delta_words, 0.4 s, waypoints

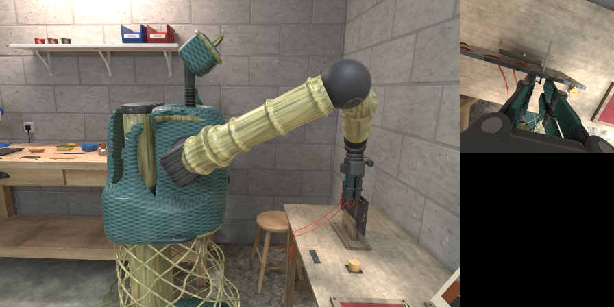R 490 410 1099, 4 100 0, -4 0 -100, 18. Base. Camera 1326, 0 22 98, 100 0 0

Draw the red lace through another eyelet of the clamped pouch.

R right 21 up 35 near 1 tipaway 0 B501500500
